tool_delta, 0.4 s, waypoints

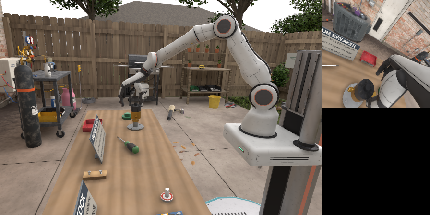R -168 320 1147, 1 100 -1, -100 1 3, 58, tips 18 9 177, 21 115 178, 9 62 105, -14 57 94, -31 55 84. Camera 460, 1 28 96, 100 -4 0

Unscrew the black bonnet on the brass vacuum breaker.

R510539500499500517485t506516499i500500500m500500500r500500500l500500500
